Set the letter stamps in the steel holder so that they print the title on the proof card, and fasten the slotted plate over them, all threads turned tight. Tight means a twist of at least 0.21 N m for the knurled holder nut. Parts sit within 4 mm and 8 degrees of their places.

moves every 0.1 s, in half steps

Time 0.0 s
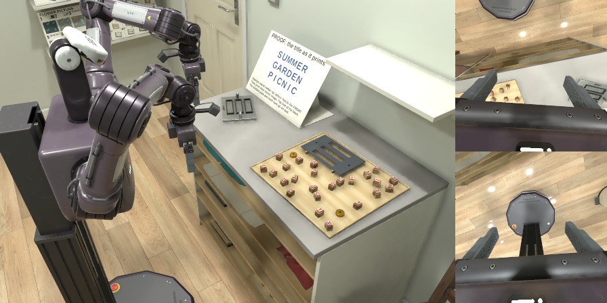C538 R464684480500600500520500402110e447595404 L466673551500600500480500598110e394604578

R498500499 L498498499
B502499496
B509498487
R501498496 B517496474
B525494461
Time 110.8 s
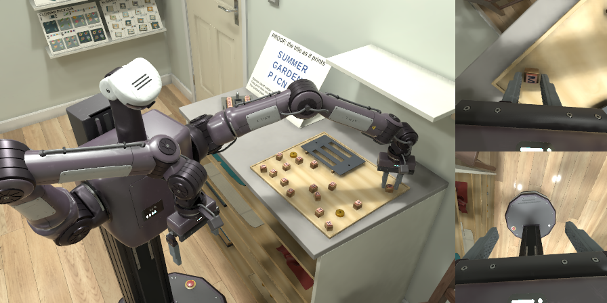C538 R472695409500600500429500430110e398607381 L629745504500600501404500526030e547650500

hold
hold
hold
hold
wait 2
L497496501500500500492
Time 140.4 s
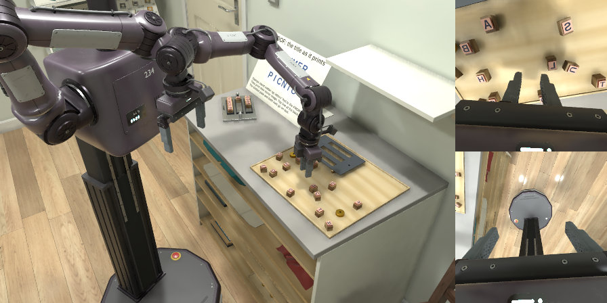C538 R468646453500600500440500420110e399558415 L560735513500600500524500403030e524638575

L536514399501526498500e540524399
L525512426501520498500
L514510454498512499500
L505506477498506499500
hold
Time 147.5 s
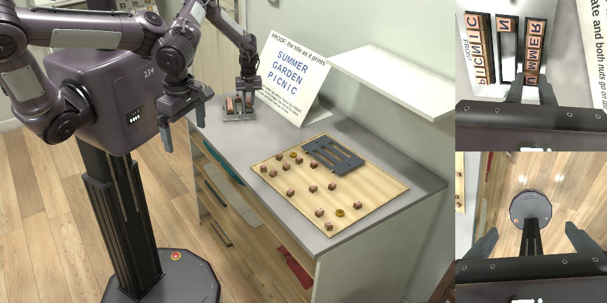C538 R468646453500600500440500420110e399558415 L517741641500600500600500503023e473615612

L496514502
L497508501
L497506501
hold
hold
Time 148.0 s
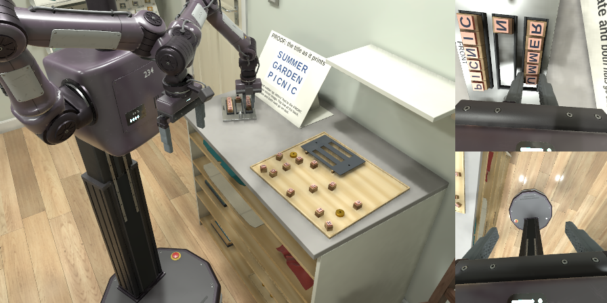C538 R468646453500600500440500420110e399558415 L517744641500600500600500503023e475616612

hold
L497498501500500500510
L497498501500500500507
hold
hold
L498492499
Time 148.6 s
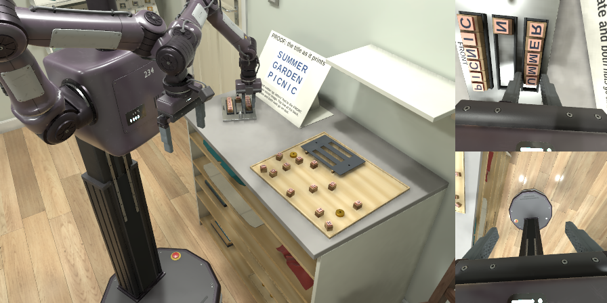C538 R468646453500600500440500420110e399558415 L517744642500600500600500503030e475616612

L498480499
L497470498501502498500
L497464493501504498500
L497466479500518500500
L501476455500538500500e495478497
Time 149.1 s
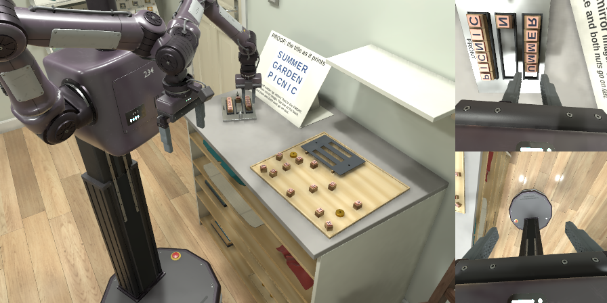C538 R468646453500600500440500420110e399558415 L517736638501600500600499492030e472611612

L504484428500560500500e499474494
L506486403500582500500e508470491
L506486389500594500500e515468488
L507486380500600500500e520470487
L505486379500602500500e525478488
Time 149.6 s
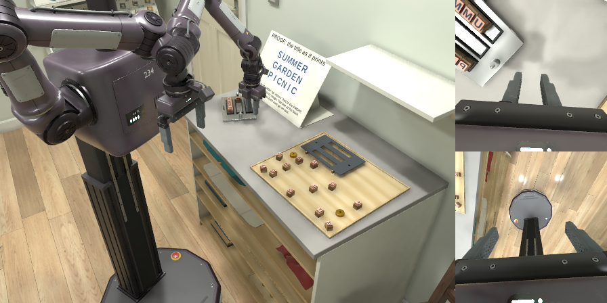C538 R468646453500600500440500420110e399558415 L519732609501600500560500420030e473602609

L505490379500602500500e528490490
L507494380500602500500e534502492
L507498380499602502500e543512493
L507504380499602502500e550524493
L507510380500602500500e559538491
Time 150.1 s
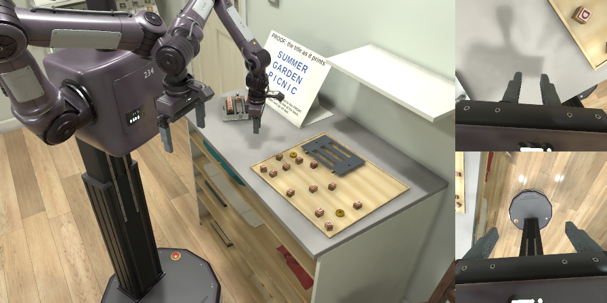C538 R468646453500600500440500420110e399558416 L522732575500600500466500406030e484603607

L506514382500602500500e563550489
L507516380500602500500
L507518385500598500500
L506518393500592500500
L505516412500576500500
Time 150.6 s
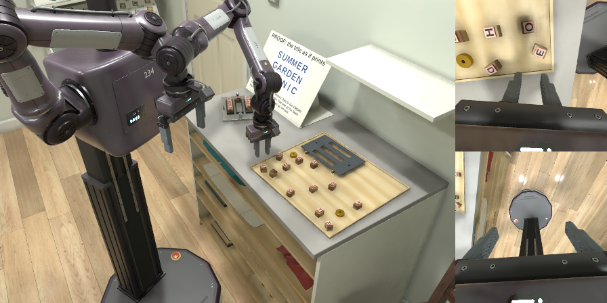C538 R468646453500600500440500420110e399558415 L524737544500600500404500472030e502620601

L502514439500552500500
L500510464498530499500
L497502486498512499500
L497498498
L497498501500500500500
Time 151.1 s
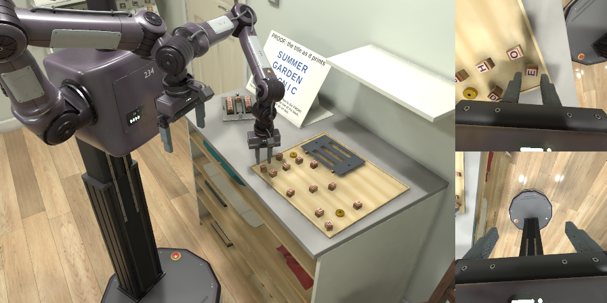C538 R468646453500600500440500420110e399558415 L524739537500600500400500492030e507627597

hold
hold
L497506498500498500500
L497514498
L497518501
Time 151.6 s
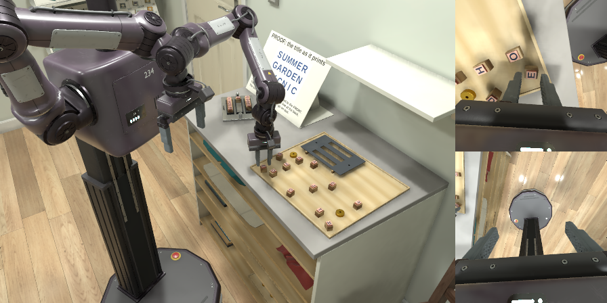C538 R468646453500600500440500420110e399558415 L524741537500600500400500491030e508629596

L497520501
L498518499
L498514499
L497506501
hold
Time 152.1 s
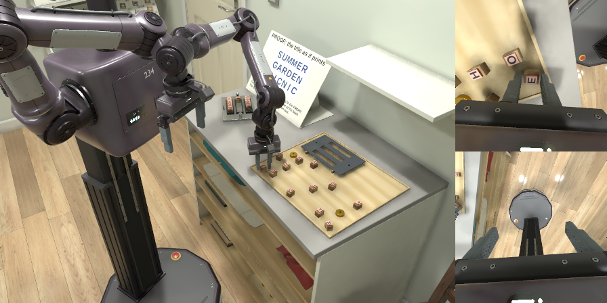C538 R468646453500600500440500420110e399558415 L524745537500600500400500491030e509631595

hold
L497498501500498500487
hold
hold
hold
hold
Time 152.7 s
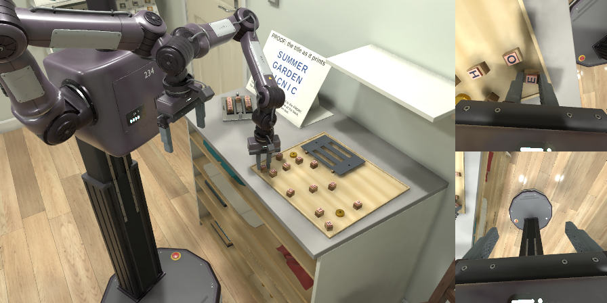C538 R468646453500600500440500420110e399558415 L524745537500600500400500490024e509631595

hold
hold
L498498499501500498492
hold
hold
hold
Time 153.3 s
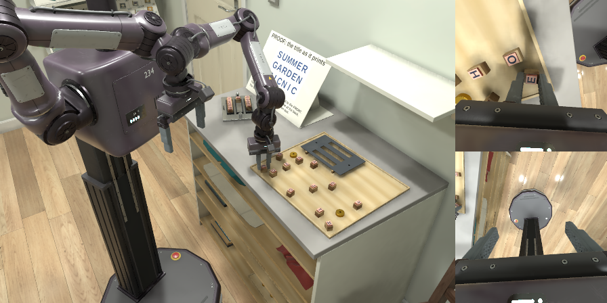C538 R468646453500600500440500420110e399558415 L524745537501600500400501490023e509631595

L497486501
L497472501
L496462502500498500500
L494458508500492500500
L492464533500476500500
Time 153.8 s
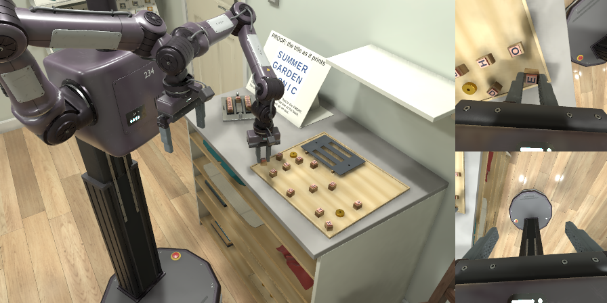C538 R468646453500600500440500420110e399558415 L524737539501600500401501485023e507626597

L488472559500456500500
L482476589500434500500e442432534
L478478613499414502500e425424534
L477476626498404499500
L476476630500402500500
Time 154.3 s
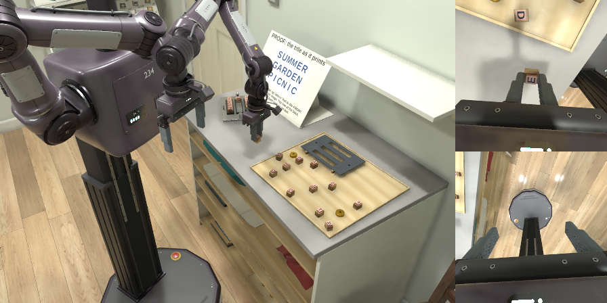C538 R468646453500600500440500420110e399558415 L519730568500600500439500421023e489607606

L476480630500402500500
L478484632500400500500e431458507
L478490632500400500500e438478507
L476496630501402498500e451492506
L475502632501402498500e461504508
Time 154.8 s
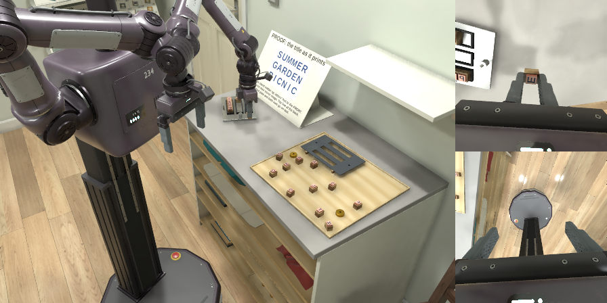C538 R468646453500600500440500420110e399558415 L514728601500600500521500402023e471596608

L476506630500400500500e471516512
L476510630500400500500e477528513
L476512630502402501500e483540515
L477510626502404501500
L479510615503410499500
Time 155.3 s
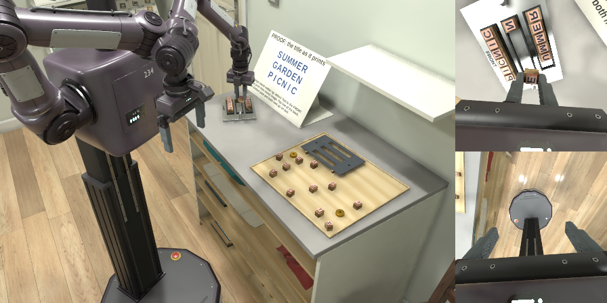C538 R468646453500600500440500420110e399558415 L508731641500600500595500470023e464605611

L483510592501430498500
L487508563500450500500
L491504535502472501500
L497500512503490499500
L496498502
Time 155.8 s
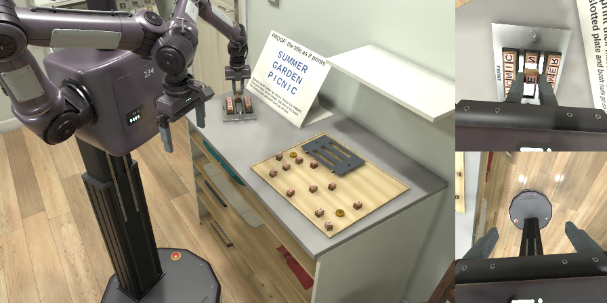C538 R468646453500600500440500420110e399558415 L506733654500600500600500503023e465612613

L497498501500500500500
hold
L498500499
hold
hold
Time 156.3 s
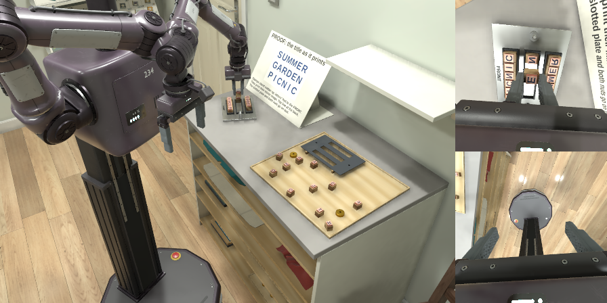C538 R468646453500600500440500420110e399558415 L506733654500600500600500503023e465612613

L498502499
L497510498
L497520498
L498526499
L500528500
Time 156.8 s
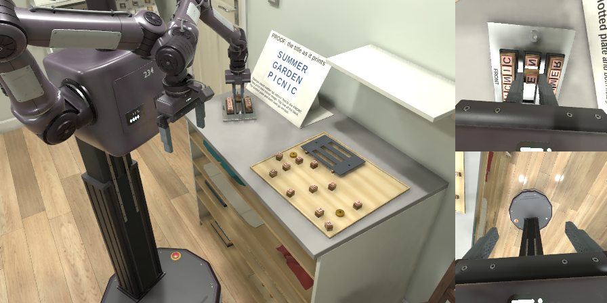C538 R468646453500600500440500420110e399558415 L506739654500600500600500503023e467615613

L497526501
L498520499
L497514501
L497508501
L497506501
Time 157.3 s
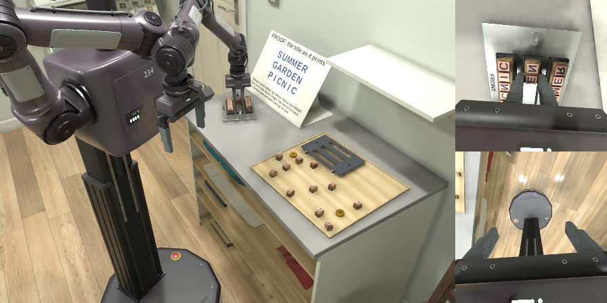C538 R468646453500600500440500420110e399558415 L506743654500600500600500503023e469619613

hold
hold
L497500501498500499510
L497500501498500499507
hold
hold
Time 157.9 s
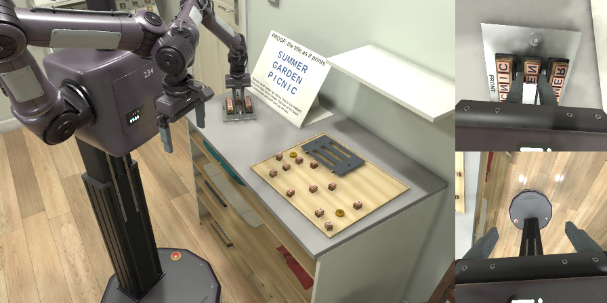C538 R468646453500600500440500420110e399558415 L506744654501600499600499503023e469620613

hold
hold
L498496499
L497484498
L497474498
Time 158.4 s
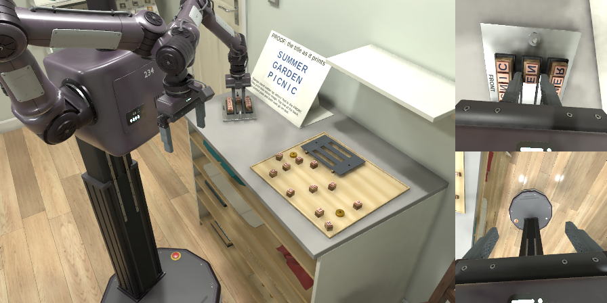C538 R468646453500600500440500420110e399558415 L506743654501600499600499503030e469619613

L498466496500498500500
L500464488500496500500
L509472465500492500500e481484500
L519482438500484500500
L531486410500476500500
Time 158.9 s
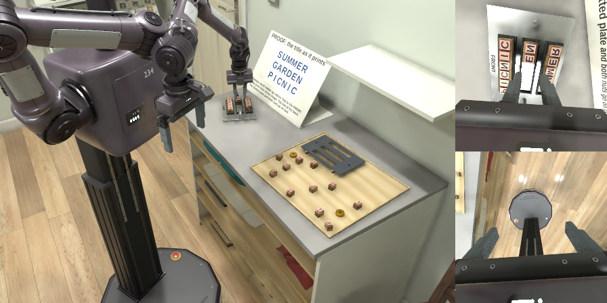C538 R468646453500600500440500420110e399558415 L509735646501600500599499510030e464613613

L537486390500472500500
L540486378500470500500
L543486373500468500500e501514503
L543488373500468500500e512524503
L542492374497468501500e529526503
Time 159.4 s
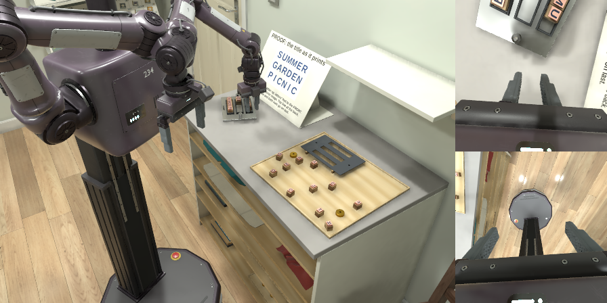C538 R468646453500600500440500420110e399558415 L519732616501600501593499536030e462614613

L542498374497468501500e549530499
L544506376500466500500e563532496
L542512374500466500500e576536490
L543514373498468499500e589532482
L541516376500468500500
